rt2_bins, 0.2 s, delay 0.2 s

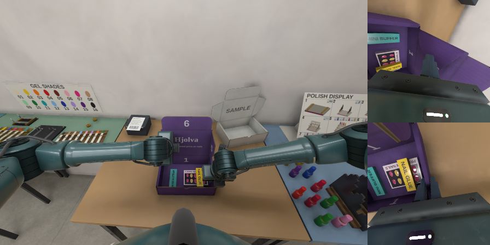R 415 -124 873, 26 0 -96, -1 -100 0, 11. L 498 51 981, 67 -10 -74, 74 -1 67, 0. Base. Head 0 40. Camera 114 -1 1434, 77 0 -64, 0 -100 0

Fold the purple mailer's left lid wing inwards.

0 127 128 130 128 128 128 195 120 150 131 128 128 128 185 128 128 128 128 128
